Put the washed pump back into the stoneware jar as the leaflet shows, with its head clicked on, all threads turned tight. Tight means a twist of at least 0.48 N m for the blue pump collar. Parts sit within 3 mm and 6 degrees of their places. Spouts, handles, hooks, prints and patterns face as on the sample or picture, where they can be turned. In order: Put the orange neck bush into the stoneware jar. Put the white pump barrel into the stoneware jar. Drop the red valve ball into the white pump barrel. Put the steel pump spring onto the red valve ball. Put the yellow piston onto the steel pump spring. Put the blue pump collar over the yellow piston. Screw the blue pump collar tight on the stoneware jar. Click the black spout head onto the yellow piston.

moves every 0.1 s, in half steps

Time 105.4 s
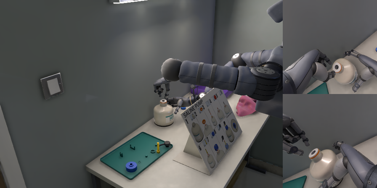C523 R530669588418539459455500589096t515470613i521623613m504623614r487624610l471619591e640606608 L522644580499600499569500428013t515473624i515433626m506457574r490460566l479461560e526575485

L487486420500534500500
L483498405499532498500
L483504402500534497500e491500386
L486506405502536499500e500500387
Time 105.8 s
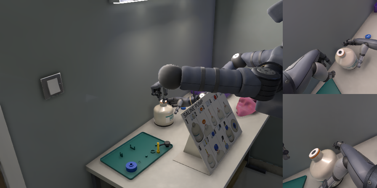C523 R530669587418539459455500589096t515470613i521623613m504623614r487624610l471619591e640606608 L519643561500600500549500413013t515473624i515433626m506457574r490460566l479461560e523574462

L486508405500536500500
L486508405497536500500
L484508407499536498500
L484508407500536500500
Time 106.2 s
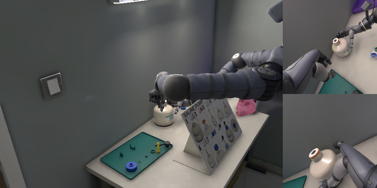C523 R530669587418539459455500589096t515470613i521623613m504623614r487624610l471619591e640606608 L516645540500600500523500403013t515473624i515433626m506457574r490460566l479461560e526577439

L484508404500536500500
L485510408498536501500
L485514414498538501500
L486524423499538498500
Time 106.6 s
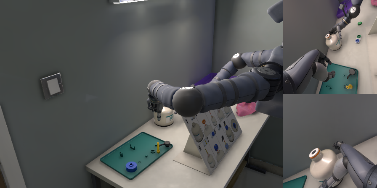C523 R530669587418539459455500589096t515470613i521623613m504623614r487624610l471619591e640606608 L513647520499600500496500400013t515473624i515433626m506457574r490460566l479461560e532581422

L489534436499536498500
L491548449500536500500
L494560462500538500500
L496568475498534501500e486508521
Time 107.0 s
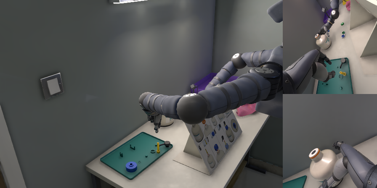C523 R530669587418539459455500589096t515470613i521623613m504623614r487624610l471619591e640606608 L511657508500600500470500405013t515473624i515433626m506457574r490460566l479461560e534585419

L500568490498530501500
L499556498500524500500
L500538500500514500500
L500518500500508500500
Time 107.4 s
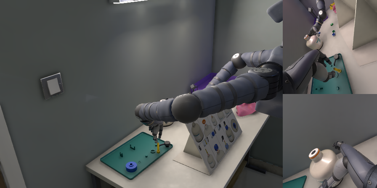C523 R530670587418539459455500589096t515470613i521623613m504623614r487624610l471619591e640606608 L510669506500600500453500411013t515473624i515433626m506457574r490460566l479461560e531587425

L502506499
hold
hold
hold
hold
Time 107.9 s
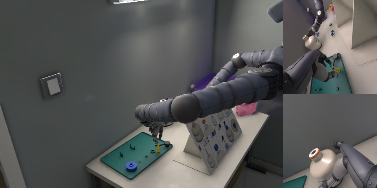C523 R530669587418539459455500589096t515470613i521623613m504623614r487624610l471619591e640606608 L510670506500600500452500412013t515473624i515433626m506457574r490460566l479461560e530588425

L500506500
L500514500
L500522500
L500526500501498502500
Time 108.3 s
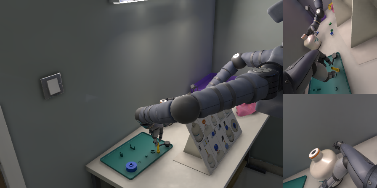C523 R530669587418539459455500589096t515470613i521623613m504623614r487624610l471619591e640606608 L510674506500600500452500412013t515473624i515433626m506457574r490460566l479461560e530589426

L502522499
L502512499
hold
L500502500
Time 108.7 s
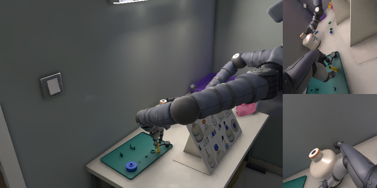C523 R530669587418539459455500589096t515470613i521623613m504623614r487624610l471619591e640606608 L510676506500600500453500412013t515473624i515433626m506457574r490460566l479461560e530590427

Lt500496500i500506499
Lt500495500i500507499
Li500506500
Lt500496500i500504500
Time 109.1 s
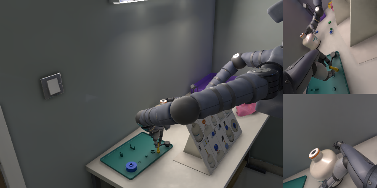C523 R530669587418539459455500589096t515470613i521623613m504623614r487624610l471619591e640606608 L510677506500600500453500412006t515468624i516439626m506457574r490460566l479461560e530590427

Lt500496500i501504500
Lt500496500i501506500
Lt500496500
Lt500498499i500502499
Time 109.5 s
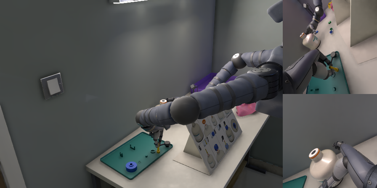C523 R530669587418539459455500589096t515470613i521623613m504623614r487624610l471619591e640606608 L510676506500600500453500412001t515466625i516443626m506457574r490460566l479461560e530590427

Lt500494498i500505498m500500499r500500499l500500499
Lt501490496i501509496m500500497r500500497l500500497
Lt501489496i502511496l501500497
Lt501489497i502511496m500500497r500500497
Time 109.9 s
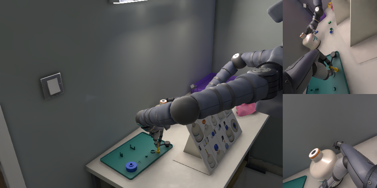C523 R530669587418539459455500589096t515470613i521623613m504623614r487624610l471619591e640606608 L510677506500600500453500412000t515464624i516443625m506456572r491460563l479461557e530590427

Lm500500497r500500497l501499498
Lm500500497l500500498
Lm500500497r500500497l500500498
L500498500m500500497r499500497l500500498
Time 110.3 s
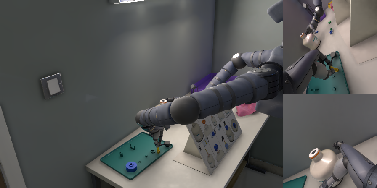C523 R530669587418539459455500589096t515470613i521623613m504623614r487624610l471619591e640606608 L510676506500600500453500412000t515464624i516443625m507456568r491460560l479461554e530590427

L500490500
L500478500m500500497r500499498l500499498
L500460500
L502442503m500500497r500499498l500499498
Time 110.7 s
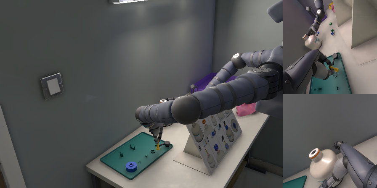C523 R530669587418539459455500589096t515470613i521623613m504623614r487624610l471619591e640606608 L510670506500600500453500412000t515464624i516443625m507456565r490459558l479459552e531588425

L506426521498496501500e501474492
L507418542500490500500e497474502
L511430567500484500500m500499499r500498499l500499499e489478526
L515448586500480500500e482480542
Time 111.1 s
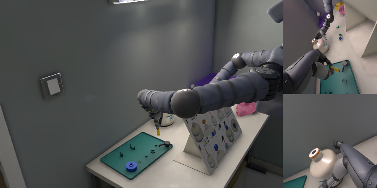C523 R530669587418539459455500589096t515470613i521623613m504623614r487624610l471619591e640607608 L512654517499600500461500408000t515464624i516443625m507456563r490458556l478458551e530583426

L517458598500478500500e478478554
L516464601500476500500e477476568
L517466598500476500500e479472574
L517466598500476500500e484466575
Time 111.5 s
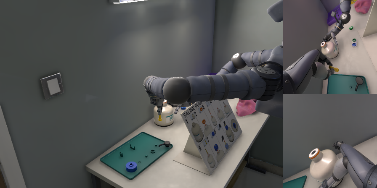C523 R530669587418539459455500589096t515470613i521623613m504623614r487624610l471619591e640606608 L516646539499600499478499403000t515464624i516443625m507455563r490457556l478458551e525578440

L518464599502476499500
L518464599502476499500
L515464599500474500500
L517468598500476500500
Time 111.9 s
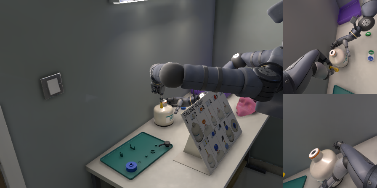C523 R530669587418539459455500589096t515470613i521623613m504623614r487624610l471619591e640607608 L519639561500600499496499400000t515464624i516443625m507455563r490457556l478458551e524571458

L517468598501478502500e510464593
L517472595501478502500e518462592
L514486585501478502500e520472583
L511502567500478500500e521484570
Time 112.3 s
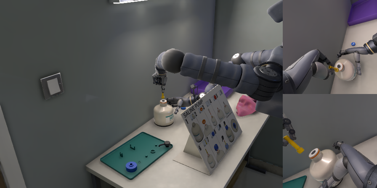C523 R530669587418539459455500589096t515470613i521623613m504623614r487624610l471619591e640606608 L522635580500600499512499401000t515464624i516443625m507455563r490457556l478458551e527564478

L506512538502482499500
L503516513501488502500
L500510500501494502500
hold
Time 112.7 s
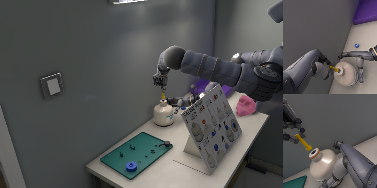C523 R530669587418539459455500589096t515470613i521623613m504623614r487624610l471619591e640606608 L523637584500600500520500402000t515464624i516443625m507455563r490457556l478458551e529562485

hold
L500500500
hold
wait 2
L502508499503500500500
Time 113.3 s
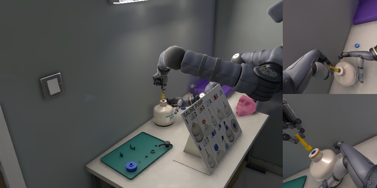C523 R530669587418539459455500589096t515470613i521623613m504623614r487624610l471619591e640606608 L523637584499600500520500402000t515464624i516443625m507455563r490457556l478458551e529562485

L502514499504500502500
L502516499504500502500
L502516499e495514496
L502516499e494520495
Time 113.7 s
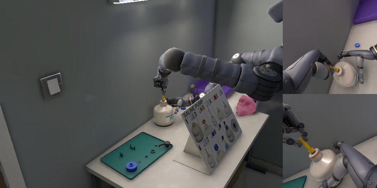C523 R530669587418539459455500589096t515470613i521623613m504623614r487624610l471619591e640606608 L523641584498600502520503402000t515464624i516443625m507455563r490457556l478458551e528564484

L500516500e496516498
L500514500e497512500
L500516500
L500516500
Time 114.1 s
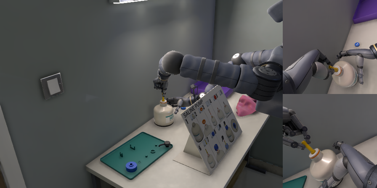C523 R530669587418539459455500589096t515470613i521623613m504623614r487624610l471619591e640606608 L523644584498600503520503402000t515464624i516443625m507455563r490457556l478458551e527567484

L500514500
Lt502489496
hold
hold
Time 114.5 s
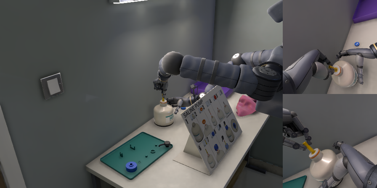C523 R530669587418539459455500589096t515470613i521623613m504623614r487624610l471619591e640606608 L523645584498600503520503402000t515464624i516443625m507455563r490457556l478458551e527568484

hold
hold
hold
hold
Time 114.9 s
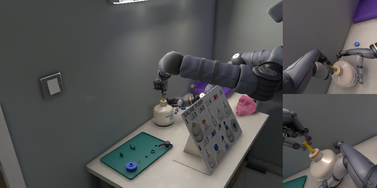C523 R530669587418539459455500589096t515470613i521623613m504623614r487624610l471619591e640606608 L523645584498600503520503402000t515464624i516443625m507455563r490457556l478458551e527568484

hold
hold
Lt502490497
Lt502492498i501507498m500500501
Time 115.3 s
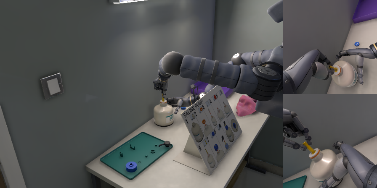C523 R530669587418539459455500589096t515470613i521623613m504623614r487624610l471619591e640606608 L523645584498600503520503402000t515464624i516443625m507455563r490457556l478458551e527568484

Lt501505502i500491502m499504511r499500501
Lt500521503i502471503m498492541r500501503l500501501
Lt499535502i505461501m497458559r500501503l500501503
Lt499541498i504466498m499442548r500501506l500501505
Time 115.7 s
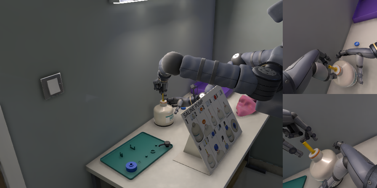C523 R530670587418539459455500589096t515470613i521623613m504623614r487624610l471619591e640606608 L523645584498600502520503402051t515490627i519411628m504436617r490458559l478459553e527568484

Li506479497m501452521r500501504l501501505
Lt500516496i504488497m502477502
Lm502487499r500500502l500500502
L500500500r500500502l500500502
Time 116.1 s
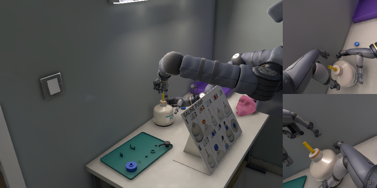C523 R530669587418539459455500589096t515470613i521623613m504623614r487624610l471619591e640606608 L523645584498600502520503402096t515512623i524395624m506397625r490459563l478460557e527568484

hold
Lr500500502
Ll500500501
hold
Lr500501501
Ll501501501
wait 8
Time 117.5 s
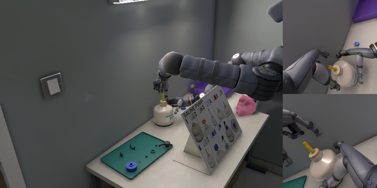C523 R530669587418539459455500589096t515470613i521623613m504623614r487624610l471619591e640606608 L523645584498600502520503402096t515512623i524394624m507394625r490460566l479461560e527568484

L500488497500494500500t500486501i500511501m500509500
L496478491500486500500t500483501i500515501m500513500
L486478468500476500500t500484501i500513500m500513500
L475486441500470500500t500494500i500510500m500512500e488494444
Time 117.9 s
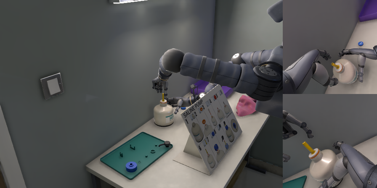C523 R530669588418539459455500589096t515470613i521623613m504623614r487624610l471619591e640606608 L521641579498600502533503406072t515495624i524410625m507407625r490460566l479461560e527564482

L467502420500470500500t500495500i500505500m500505500
L460520408500470500500i500504500m500505500
L458528406499470498500t500496500i500501500m500501500
L460530408499470498500t500492500i500503500m500504500r500500498l500500498e490536417
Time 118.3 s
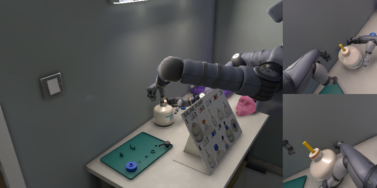C523 R530669587418539459455500589096t515470613i521623613m504623614r487624610l471619591e640606608 L512646559498600502554502416063t515491624i524414625m506413625r490460566l479461560e524567465

L461530406499468498500t500499500i500501500m500502500r499500500l500501500
L460530405500468500500r500500501l500500501
L458530406500470500500r500500501l500500501
L460530408499470498500t500502500
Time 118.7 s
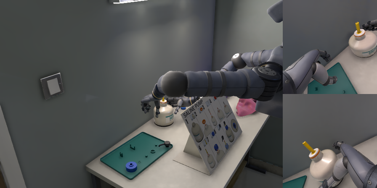C523 R530669587418539459455500589096t515470613i521623613m504623614r487624610l471619591e640606608 L503652538498600502572502431061t515491624i524415625m506415625r490460566l479461560e524575447

L460530408499468498500
L460530408499468498500
L461532406499468498500
L461530406499468498500
